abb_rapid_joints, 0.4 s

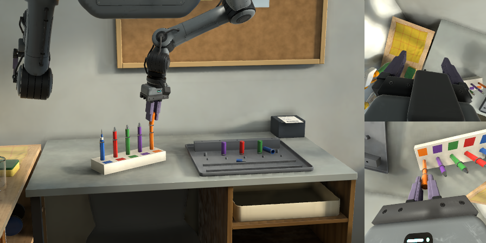R joints 67 25 -107 100 -56 -32 127, 396 -62 163, 17 11 -98, -51 86 1, 17. L joints -2 8 9 122 4 -96 -2, 466 368 326, 40 19 -90, 17 -98 -12, 94. Torso joints 695. Base. Camera -1459 81 579, 96 -13 -23, -14 -99 0
T_ROB_R: MoveAbsJ [66.7,24.7,-107.1,99.6,-56.0,-32.4,127.3], vmax, fine, tool0;
T_ROB_R: g_MoveTo 17.1;
T_ROB_L: MoveAbsJ [-1.9,8.0,8.9,122.2,3.7,-96.5,-2.1], vmax, fine, tool0;
T_ROB_L: g_MoveTo 94.0;
Set_torso [694.9];
Set_base [0.0,0.0,0.0];

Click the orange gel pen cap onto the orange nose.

T_ROB_R: MoveAbsJ [67.3,20.4,-105.8,93.9,-63.1,-26.4,129.6], vmax, fine, tool0;
T_ROB_R: g_MoveTo 0.0;
Set_base [0.0,0.1,0.0];
